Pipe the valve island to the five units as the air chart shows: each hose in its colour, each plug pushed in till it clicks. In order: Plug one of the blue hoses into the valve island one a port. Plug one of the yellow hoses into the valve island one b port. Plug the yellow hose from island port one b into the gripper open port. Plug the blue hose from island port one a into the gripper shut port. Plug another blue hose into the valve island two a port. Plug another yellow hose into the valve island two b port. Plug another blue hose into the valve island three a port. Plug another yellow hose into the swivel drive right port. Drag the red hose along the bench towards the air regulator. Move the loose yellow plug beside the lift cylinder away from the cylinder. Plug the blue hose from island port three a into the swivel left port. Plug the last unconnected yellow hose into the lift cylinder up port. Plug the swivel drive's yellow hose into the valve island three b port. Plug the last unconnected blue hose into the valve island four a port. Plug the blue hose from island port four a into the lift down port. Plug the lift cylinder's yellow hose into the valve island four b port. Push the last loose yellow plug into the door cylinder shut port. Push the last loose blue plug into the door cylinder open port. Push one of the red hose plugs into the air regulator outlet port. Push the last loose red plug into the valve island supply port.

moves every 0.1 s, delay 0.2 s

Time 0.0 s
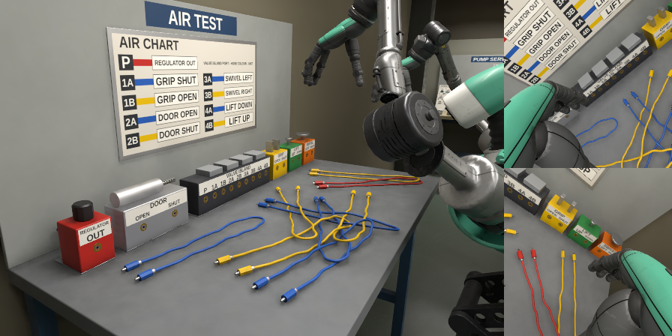C516 R608527550501600500422500562096t515488623i521606624m504606625r487607622l472604602e680534571 L544510469501600499579499438096t515512623i521394624m504394625r487393622l472396602e558525400

hold
R501496499 L501496499
R502489498e503490498 L503489498e503490498
R503480497501500501500e505482496 L504480497501500501500e504482497
R504472497e504477495 L504472497e504476499
R503471498e500477495 L503471498e503476504
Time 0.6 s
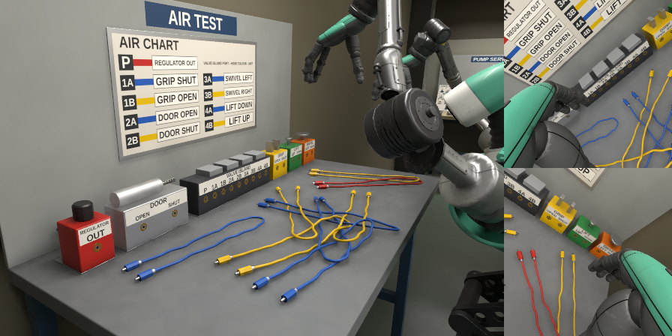C516 R608524549501600500422501562096t515488623i521606624m504606625r487607622l472604602e680532570 L544507469501600500579499438096t515512623i521394624m504394625r487393622l472396602e558524400

R500474500e501477495 L501474500e503476503
R499478501e503478495 L499478501e503478500
R499480501e504479496 L498480501e503479499
R499479500e504478496 L499479500e503479500
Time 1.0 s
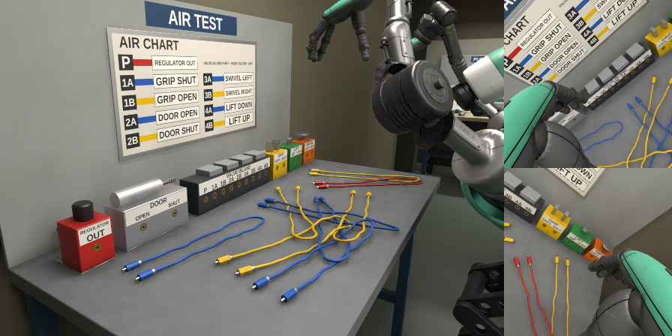C516 R610513549500600501422499562096t515488623i521606624m504606625r487607622l472604602e681522568 L546496468500600500579500438096t515512623i521394624m504394625r487393622l472396602e560513400

R499479500e504478495 L500479500e503479500
R499479501e504479495 L499480501e503480502
R499482501e503482496 L498483502e502483502
R498484501e503483497 L498485502e502484502
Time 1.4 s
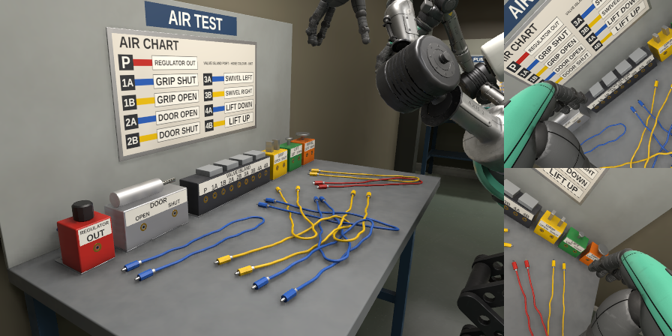C516 R609504549500600501422499562096t515488623i521606624m504606625r487607622l472604602e682513566 L545486468500600500579500438096t515512623i521394624m504394625r487393622l472396602e561504400

R498489502499500500500e503486498 L498488502499500499500e501485499
R498496502e503492500 L498495501e500490498
hold
R500502501500500499500 L499502501
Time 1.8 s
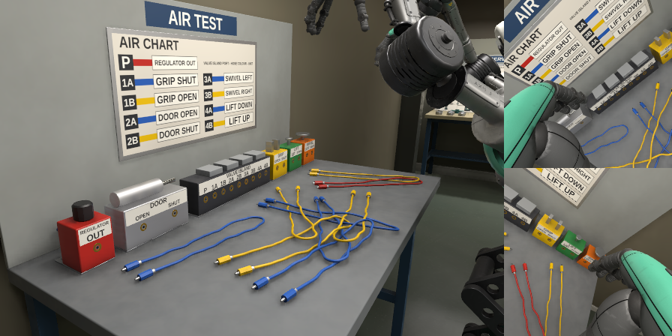C516 R608498549500600500422500562096t515488623i521606624m504606625r487607622l472604602e683506564 L544480469501600499579499438096t515512623i521394624m504394625r487393622l472396602e562497401

hold
hold
hold
Ri499500500m500496500
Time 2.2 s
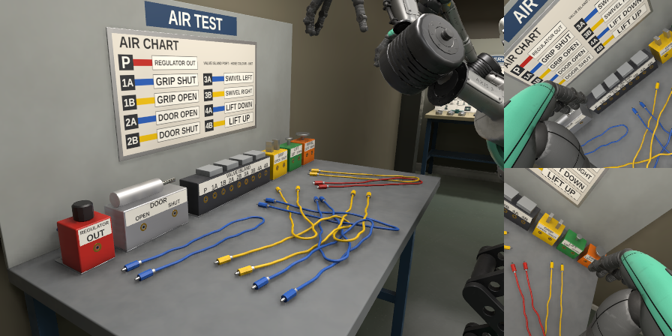C516 R608499550501600500421501562096t515488623i521606624m504606625r487607622l472604602e684505565 L544481469501600499579499438096t515512623i521394624m504394625r487393622l472396602e562497400

R501498499i497500500m500476497r500484501l500495502
Ri496500500m501450480r500456492l502471507
Ri495500500m502445456r502438465l506442491
Rm502466457r503453448l507442463
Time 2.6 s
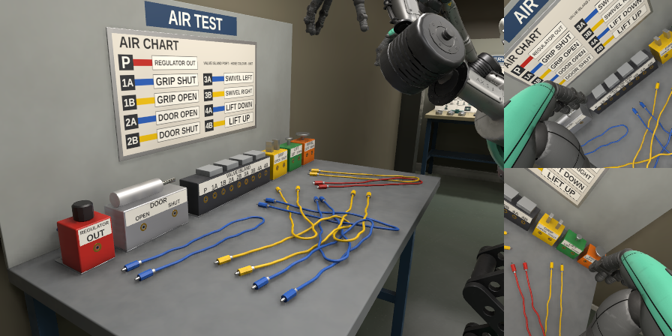C516 R608498550501600500421501562095t515488623i519606624m504590624r487597623l472600604e683505565 L544481469501600499579499438096t515512623i521394624m504394625r487393622l472396602e562497400

Rm501488474r502479458l505468455
Rl501493470
Rm500499495l500500490
Rr500500498l501500498
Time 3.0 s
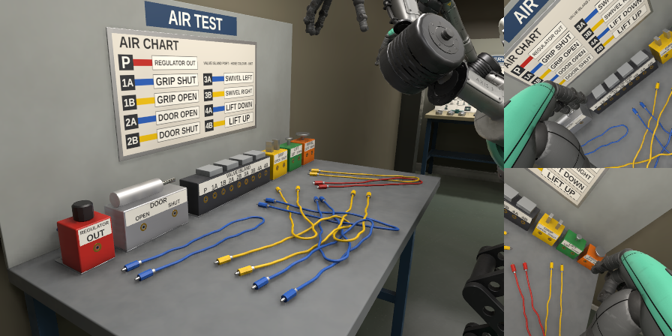C516 R608498550501600500422501562072t515488623i515605624m506544579r490540572l479538568e683505565 L544481469501600499579499438096t515512623i521394624m504394625r487393622l472396602e562497400

Rr500500498l501500498
R500501500500501500500t500503501i500491502r500501497l500501496
R499508500500505501500t500509502i500486502e505498500
R497516500499509501500t500511501i500484497e509499501
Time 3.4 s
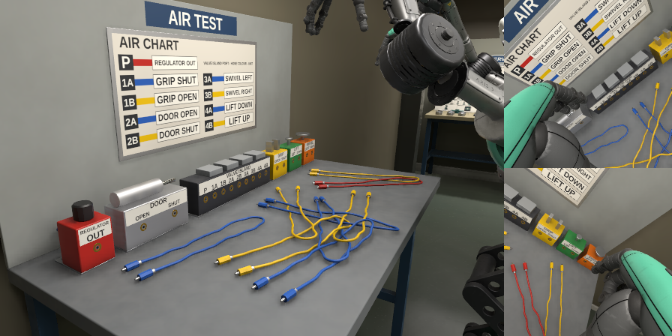C516 R608498550501600500422501562072t515488623i515605624m506544575r490540568l479539562e683505564 L544481469501600499579499438096t515512623i521394624m504394625r487393622l472396602e562497400

R495525501498514502500t500511500i500488492e513498501
R494531501498518503500t500509498i500489486e513496500
R494534502498519503500t500509493i501489486e512494499
R494534501498519503500t500512485i501490491e506496499
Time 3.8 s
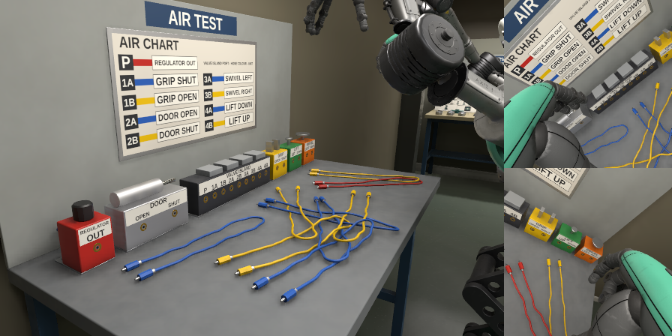C516 R607505550500600499429500571051t515499625i515586622m506544575r490540566l478539560e687504565 L544481469501600499579499438096t515512623i521394624m504394625r487393622l472396602e562497400

R494534501498519503500t500511484i501491496e502499500
R493535501498520503500t501511489i501494499e498500500
R493534502498520503500t501510495i501494499e496498499
R493534501499519503500t501510499e492500499
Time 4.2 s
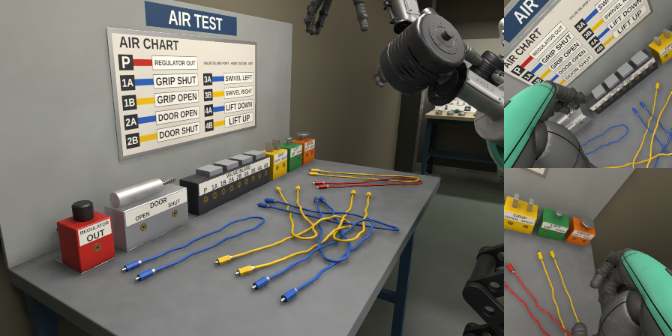C516 R604521550494600497455500589028t516515609i517572608m506544575r490540566l478539560e690503565 L544481469501600499579499438096t515512623i521394624m504394625r487393622l472396602e562497400

R493534501499519503500t500501499i501497499m500500499r500500499e489501499
R494535501499519503500t501507497i502490496m500500497r500500497l500500498e489499498
R494534501500519504500t500499500i500499501m501500500r501500500l501500500e488495496
R494534501500520504500t500502501m500500501r500500501e487495496
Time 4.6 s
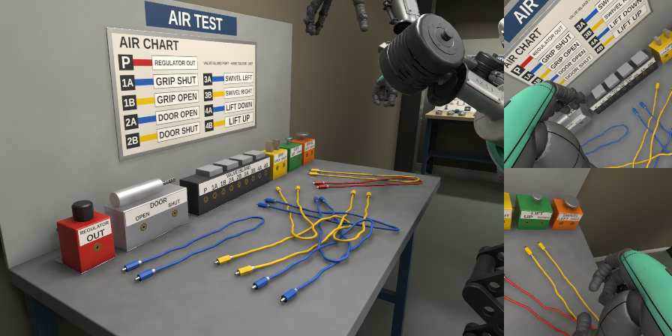C516 R601535551489599497481500598017t517523606i518567607m506544574r490540566l478539559e687503564 L544481469501600499579499438096t515512623i521394624m504394625r487393622l472396602e562497400

R493534500500520503500t500501500i499500501m500500501r500500501e481499496
R493535500500519503500t501510497i502491496m500500498r500500498l500500498e480499495
R493535501500519503500t501501500i500501500m500500501r499500500l500499500e479499494
R494534501501520504500t500499501m500500501r500500501l500500501e478501494
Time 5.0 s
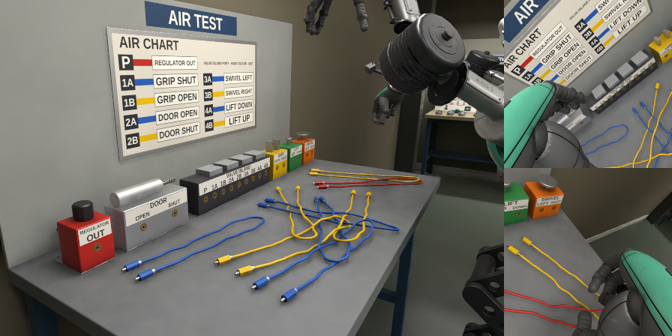C516 R598550551484599501509500600012t517527606i518564607m506543574r490540566l479539559e681502563 L544481469501600499579499438096t515512623i521394624m504394625r487393622l472396602e562497400

R494534500501520503500e476500492
R493534500501519503500e474503491
R493534500501519503500e474508492
R493534500501519503500
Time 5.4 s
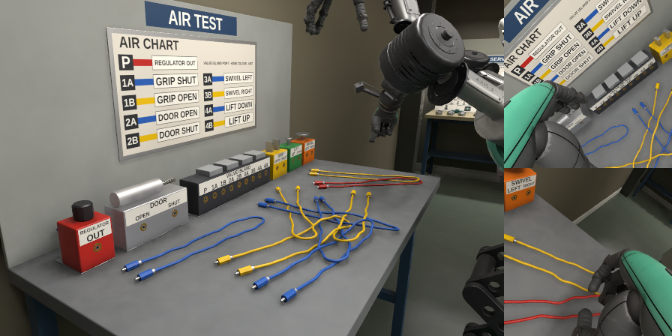C516 R595564552480598508536500593012t517528606i518566608m506543574r490540566l479539560e671502560 L544481469501600499579499438096t515512623i521394624m504394625r487393622l472396602e562497400

R494532500502518503500
R495529500502516503500
R495522500501512502500
R497515500501509501500
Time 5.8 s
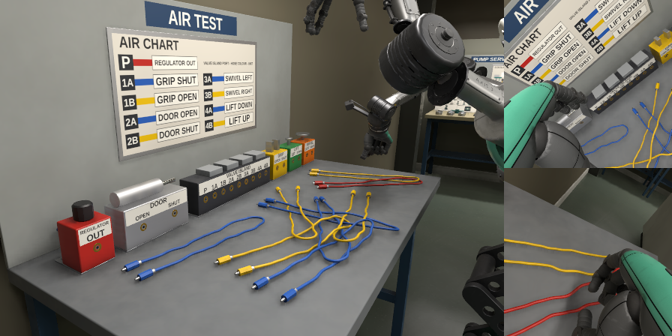C516 R592578552480597516559500580012t517528606i518566608m506543574r490540566l479539560e661507557 L544481469501600499579499438096t515512623i521394624m504394625r487393622l472396602e562497400

R499507500
hold
hold
hold
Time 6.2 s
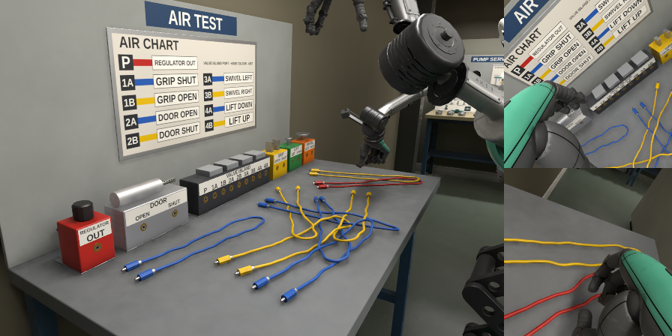C516 R591584552480596519568499574012t517528606i518566608m506543574r490540566l479539560e656511555 L544481469501600499579499438096t515512623i521394624m504394625r487393622l472396602e562497400

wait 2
B501503500
B504511502
B507521503
R497500498500500500500 B511532505
B514542506
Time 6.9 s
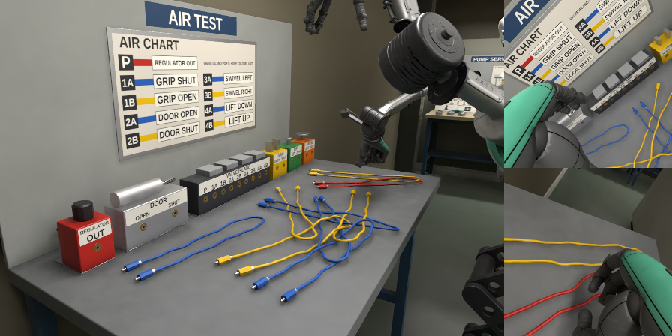C516 R590584552480596519567500574012t517528606i518566608m506543574r490540566l479539560e654511554 L544481468501600499579499438096t515512623i521394624m504394625r487393622l472396602e560497399

B518550508
B520557508
B521562509
B522565509
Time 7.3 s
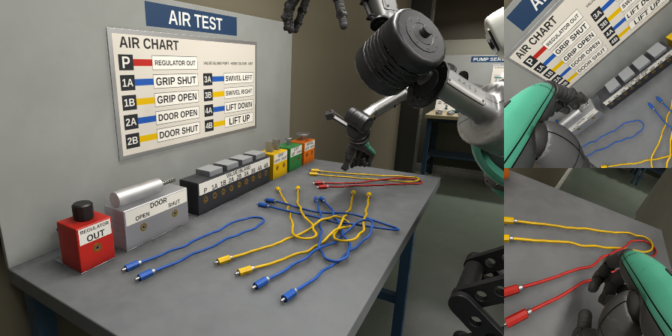C516 R573584541479596518566500575012t517528606i518566608m506543574r490540566l479539560e638511545 L528481456501600499580499440096t515512623i521394624m504394625r487393622l472396602e547497388

B523566510
B522566510
B521563510
B520557509
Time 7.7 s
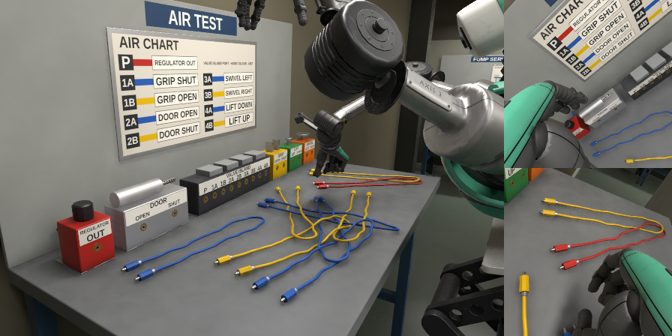C516 R547584523479596518564500577012t517528606i518566608m506543574r490540566l479539560e612511529 L504481437501600499581499442096t515512623i521394624m504394625r487393622l472396602e525497369

B518551508
B514543506
B511533505
B508522503
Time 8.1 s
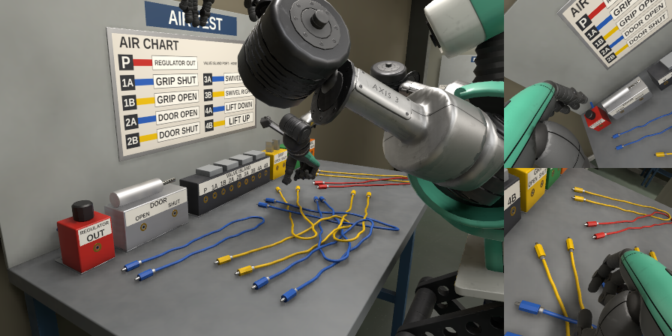C516 R526584507479596518562500578012t517528606i518566608m506543574r490540566l479539560e588511513 L484481420501600500583499444096t515512623i521394624m504394625r487393622l472396602e506497352

B504512502
hold
hold
hold
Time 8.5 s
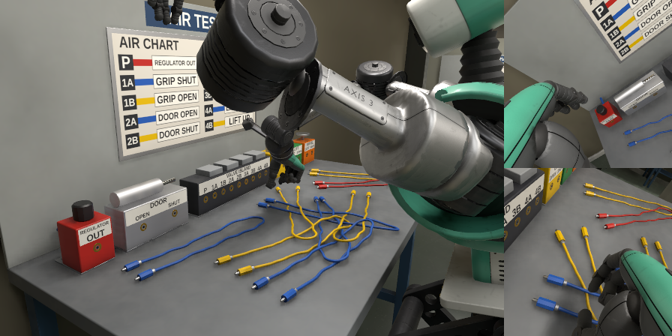C516 R514584498479596517561500579012t517528606i518566608m506543574r490540566l479539560e579511506 L473481410501600500583499445096t515512623i521394624m504394625r487393622l472396602e497497344

hold
hold
L499500499
hold
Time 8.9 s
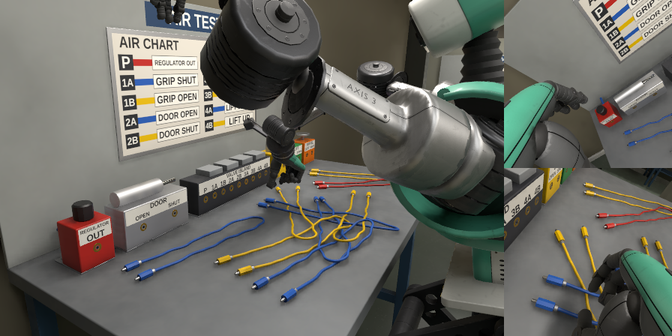C516 R514584498478596517561500579012t517528606i518566608m506543574r490540566l479539560e579511506 L474481411501600499584499445096t515512623i521394624m504394625r487393622l472396602e497497344

hold
hold
hold
R496508503501500501500t500497500i500503500
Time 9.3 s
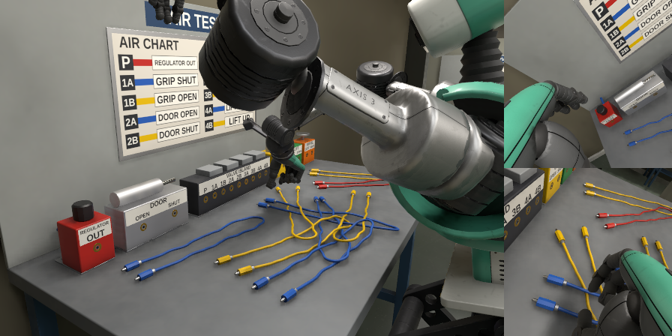C516 R514584498478596517561500579012t517528606i518566608m506543574r490540566l479539560e579511506 L474481411501600499584499445096t515512623i521394624m504394625r487393622l472396602e497497344

R492517506501500502500
R488524509502500503500
R487527509502500503500
R488528508502500503500
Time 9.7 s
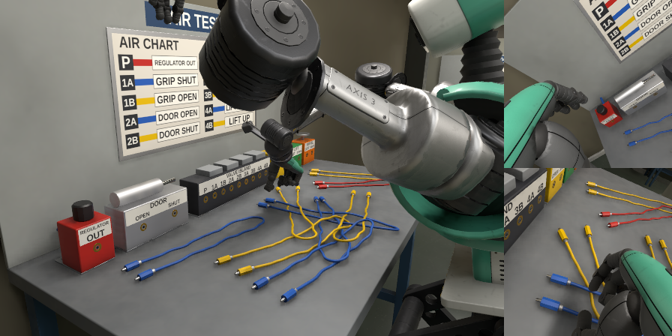C516 R513586499477596518561500579014t517526606i518568608m506543574r490540566l479539560e578513506 L474481411501600499584499445096t515512623i521394624m504394625r487393622l472396602e497497344

R491526506502500502500
R495521503
R498515501
R497508502500500501500
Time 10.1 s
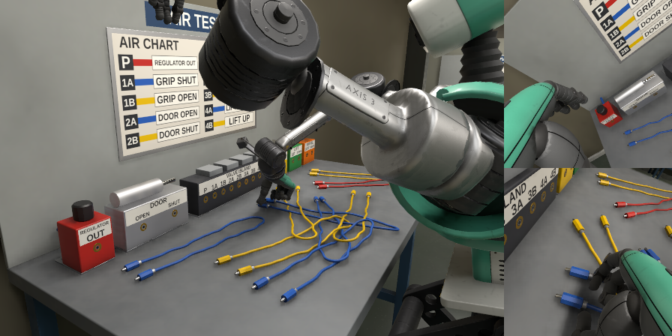C516 R508597502474594520562500579016t517525606i518569608m506543574r490540566l479539560e574519504 L474481411501600499584499445096t515512623i521394624m504394625r487393622l472396602e497497344

R495503504
R496500503
R498500501
hold
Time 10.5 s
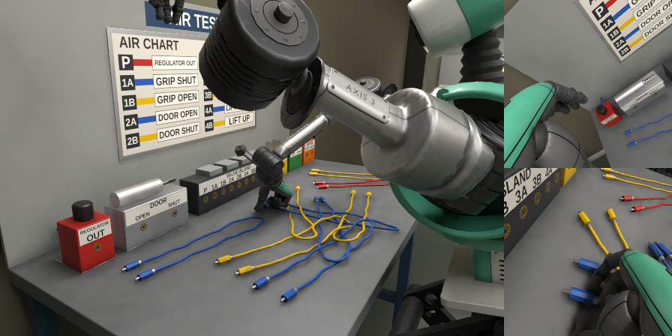C516 R506603504473594521561500579016t517525606i518569608m506543574r490540566l479539560e572522503 L474481411501600499584499445096t515512623i521394624m504394625r487393622l472396602e498497344

R500500500
hold
hold
Rt500505500i500495500
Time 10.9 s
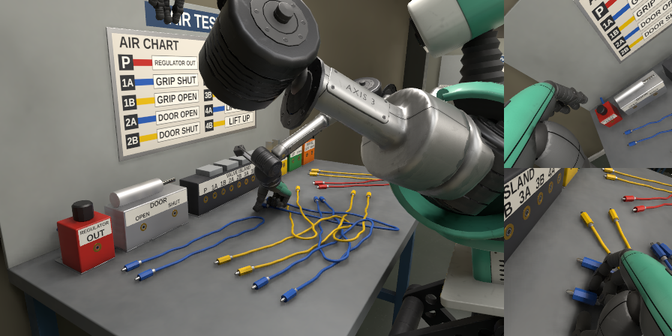C516 R505603504473594521561500579016t517525606i518569608m506543574r490540566l479539560e572522503 L474481411501600499584499445096t515512623i521394624m504394625r487393622l472396602e497497344

R500499500501500501500
Ri500495500
Ri500495500
R501500500500500501500t500501500i500495500
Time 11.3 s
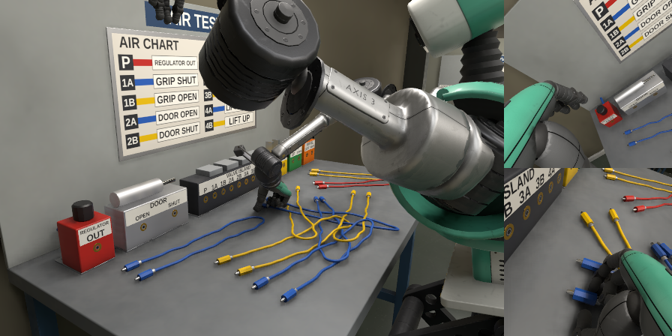C516 R505603504473594521561500579013t517527606i518567608m506543574r490540566l479539560e572522503 L474481411501600499584499445096t515512623i521394624m504394625r487393622l472396602e497497344

Rt500502500i500495500
Rt500503500i501495500
R500500500501500500500t500504500i501495500
R500500499501500501500t500499500i500499500
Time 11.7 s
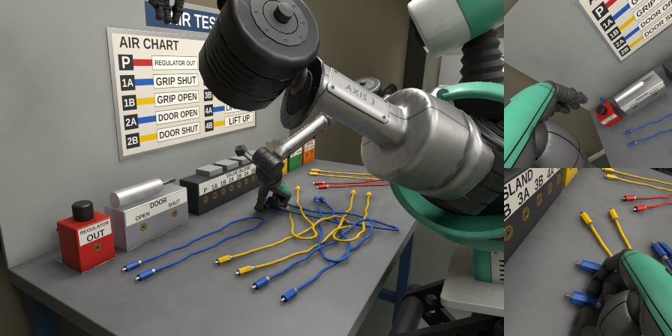C516 R506603504472593522561500579006t517531606i518560608m506543574r490540566l479539560e572522503 L474481411501600499584499445096t515512623i521394624m504394625r487393622l472396602e497497344

R500499499t501508495i501491494m500500498r500500498l500500498
R500495500t502518490i503484488m500500497r500500497
R500490500t503524486i505479484m500500497l501500497
R500484500t503522487m500500497r500500497
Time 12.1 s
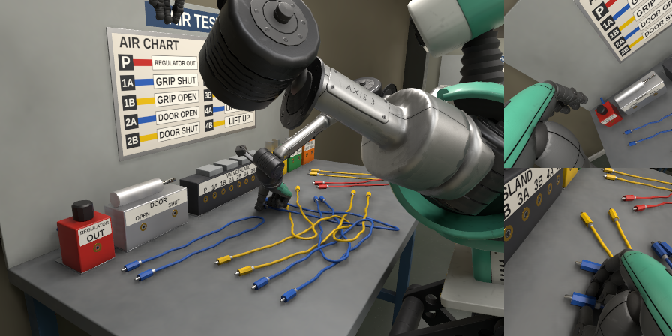C516 R505603504471593522561500579004t517532606i518558608m506543574r490540566l479539560e572522503 L474481411501600499584499445096t515512623i521394624m504394625r487393622l472396602e497497344

R501480500t503523486i505478485m500500497r500500497l501501497
R501480500m500500497r500500497
R500484500i505478484m500500497r500500497l500500498
R500491500m500500497r500500497l500500498
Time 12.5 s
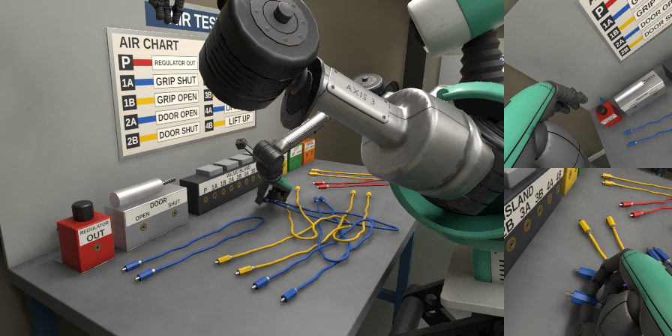C516 R505597504471593522561500579001t518535605i519557607m506543570r490540562l479540556e573519504 L474481411501600499584499445096t515512623i521394624m504394625r487393622l472396602e497497344

hold
Rm500500497r500501497l500501498
hold
R499498499
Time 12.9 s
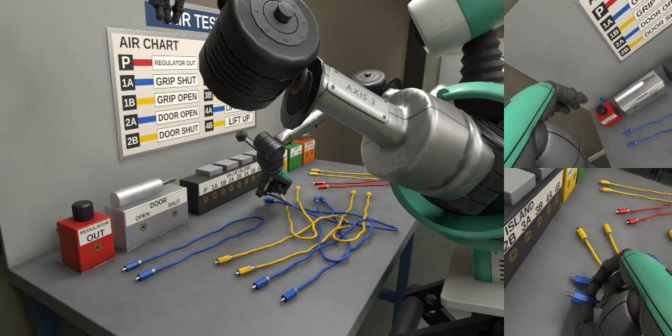C516 R506593504471593522561500579001t518535606i519557608m507544566r490540559l479540553e574517504 L474481411501600499584499445096t515512623i521394624m504394625r487393622l472396602e497497344

R495492496498500502500m500501499r499501499l500501499
R490485491496500504500
R481485483492500507500
R473488476489500510500m500501499r500502499
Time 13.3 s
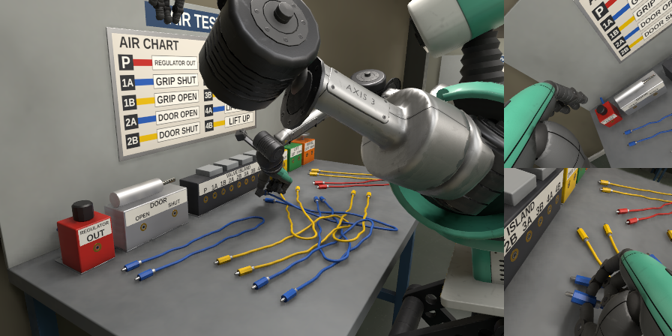C516 R505592503470593522561502579001t518535606i519557608m507544564r490541557l479541552e574517504 L474481411501600499584499445096t515512623i521394624m504394625r487393622l472396602e497497344

R467494473487501512500
R465500476487501512500
R465508487490500509500
R468514499494500506500
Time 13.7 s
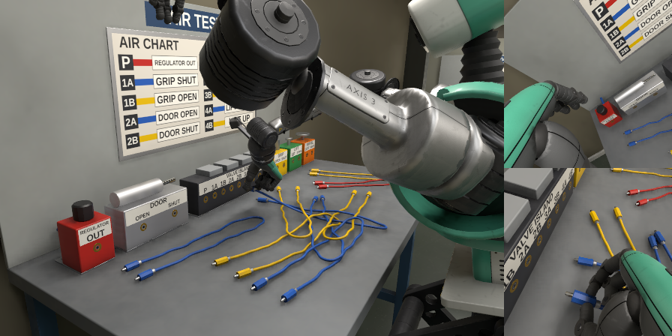C516 R494587494458590509561520577001t518535606i519557608m507545563r490543556l478542551e572517502 L474481411501600499584499445096t515512623i521394624m504394625r487393622l472396602e497497344

R475514506497500504500
R483511508
R492506505
hold
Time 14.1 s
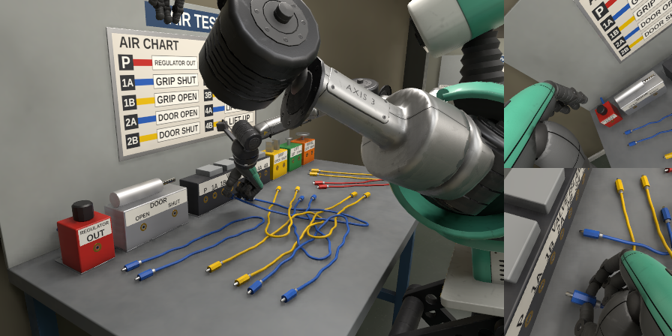C516 R481592492450586501559534574001t518535606i519557608m507545562r490543556l478542551e567522498 L474481411501600499584499445096t515512623i521394624m504394625r487393622l472396602e497497344

hold
hold
hold
hold
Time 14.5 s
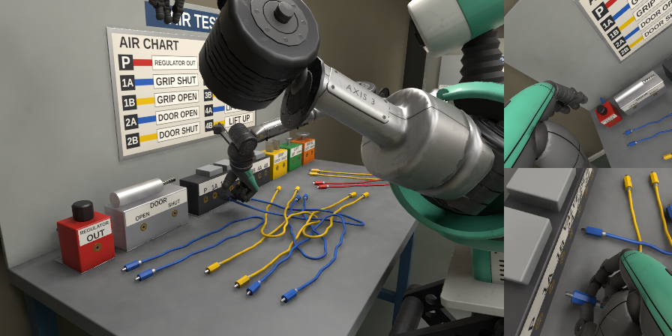C516 R479593493449586500558534574001t518535606i519557608m507545562r490543556l478542551e566524497 L474481411501600499584499445096t515512623i521394624m504394625r487393622l472396602e497497344

R497501503
R494503506
R492504506
R493502505
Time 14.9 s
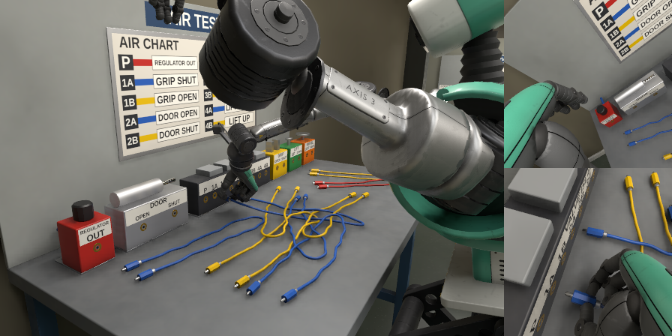C516 R478593493449586500558534574001t518535606i519557608m507545562r490543556l478542551e566524497 L474481411501600499584499445096t515512623i521394624m504394625r487393622l472396602e497497344

R494500504
R496499503
R497499502
R498498502
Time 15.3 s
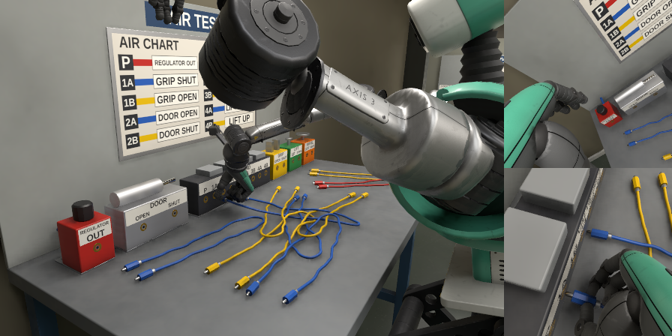C516 R475595496449586500558534574001t518535606i519557608m507545562r490543556l478542551e564525495 L474481411501600499584499445096t515512623i521394624m504394625r487393622l472396602e497497344

R498498502
hold
hold
hold
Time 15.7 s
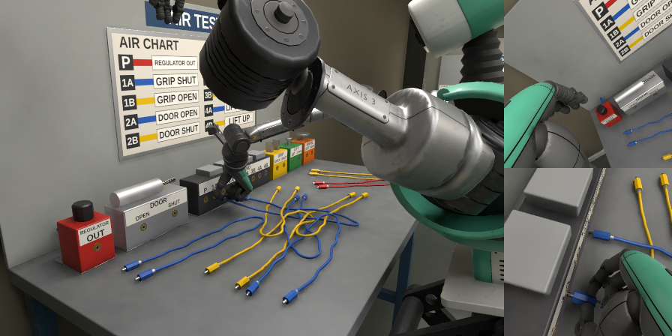C516 R475594497449586500558534574001t517535606i518557608m507545562r490543556l478542551e564526494 L474481411501600499584499445096t515512623i521394624m504394625r487393622l472396602e498497344

R498498502
R496497503
R495498504
R494498505
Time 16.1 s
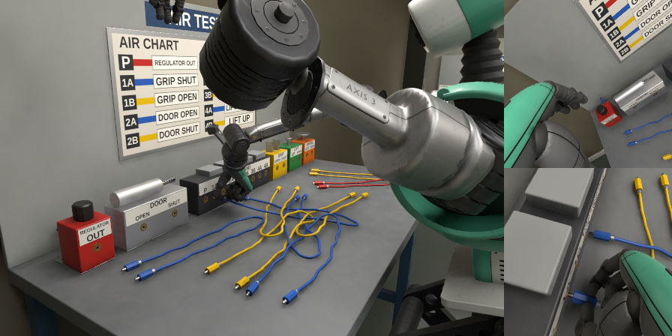C516 R474594497449586500558534574001t517535606i518557608m507545562r490543556l478542551e564526494 L474481411501600499584499445096t515512623i521394624m504394625r487393622l472396602e498497344

R492498506
R491498507
R492499505
hold
